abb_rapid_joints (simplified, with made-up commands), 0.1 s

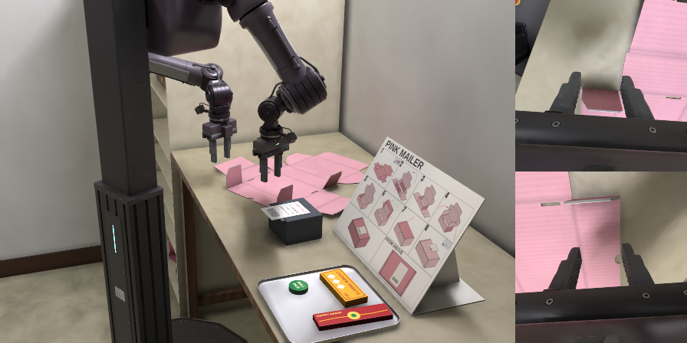R joints 17 32 -59 91 -63 -55 26, 318 -113 92, 0 0 -100, -100 -1 0, 48. L joints 12 30 -51 91 -62 -58 20, 319 116 91, 0 0 -100, 100 0 0, 47. Torso joints 944. Base. Camera -938 -1311 827, 65 65 -38, 71 -71 0
T_ROB_R: MoveAbsJ [17.3,31.6,-58.7,90.9,-62.6,-54.6,26.4], v10, fine, tool0;
T_ROB_R: g_MoveTo 47.9;
T_ROB_L: MoveAbsJ [11.6,29.9,-51.0,90.8,-62.0,-58.5,20.5], v10, fine, tool0;
T_ROB_L: g_MoveTo 47.3;
Set_torso [944.4];
Set_base [0.0,0.0,0.0];

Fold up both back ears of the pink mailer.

T_ROB_R: MoveAbsJ [16.5,32.0,-55.7,91.6,-64.6,-54.5,30.9], v150, fine, tool0;
T_ROB_R: g_MoveTo 7.9;
T_ROB_L: MoveAbsJ [11.3,29.6,-48.9,91.6,-64.2,-59.2,23.5], v100, fine, tool0;
T_ROB_L: g_MoveTo 7.3;
Set_base [-0.2,-0.1,0.0];
